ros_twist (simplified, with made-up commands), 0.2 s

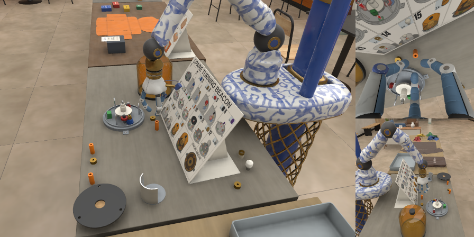R 501 20 100, -1 0 -100, 79 62 0, 29, tips 0 -22 146, 20 11 147, -19 11 146. Base. Camera 635 894 722, -20 -77 -60, -97 23 4

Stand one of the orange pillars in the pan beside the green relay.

twist: {linear: {x: -0.028, y: 0.012, z: -0.066}, angular: {x: -0.01, y: 0.00, z: -0.03}}
gripper: {position: 0.029}
thumb: {thumb_x: 0.000, thumb_y: 0.000, thumb_z: 0.000}
index: {index_x: 0.000, index_y: 0.000, index_z: 0.000}
middle: {middle_x: 0.000, middle_y: 0.000, middle_z: 0.000}
cmd_vel: {linear: {x: 0.000, y: 0.000}, angular: {z: 0.00}}
